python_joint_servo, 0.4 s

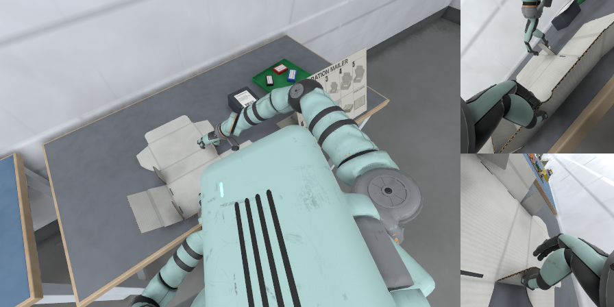R joints 92 36 -122 73 25 4 62, 589 -87 64, 25 -1 -97, 41 91 10, 40, tips 13 12 104, 17 65 105, 3 65 105. L joints 22 21 -58 121 20 -110 99, 363 38 52, 15 0 -99, -99 4 -15, 0, tips 13 -31 103, 16 -41 103, 4 -41 103. Torso joints 281. Base. Camera 57 69 842, 49 -23 -84, -49 -87 -5
right.servo_j([1.598, 0.626, -2.133, 1.273, 0.434, 0.070, 1.081])
right.gripper.move(0.040)
right.move_thumb(0.013, 0.012, 0.104)
right.move_index(0.017, 0.065, 0.105)
right.move_middle(0.003, 0.065, 0.105)
left.servo_j([0.383, 0.371, -1.015, 2.105, 0.343, -1.916, 1.724])
left.gripper.move(0.000)
left.move_thumb(0.013, -0.031, 0.103)
left.move_index(0.016, -0.041, 0.103)
left.move_middle(0.004, -0.041, 0.103)
torso.move(0.281)
base.move(0.000, 0.000, 0.000)

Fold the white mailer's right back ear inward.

right.servo_j([1.638, 0.361, -2.331, 1.073, 0.511, 0.112, 1.200])
right.gripper.move(0.038)
right.move_thumb(0.013, 0.014, 0.104)
left.servo_j([0.386, 0.376, -1.017, 2.092, 0.344, -1.901, 1.724])
left.move_thumb(0.016, -0.055, 0.091)
left.move_index(0.017, -0.027, 0.096)
left.move_middle(0.004, -0.035, 0.100)
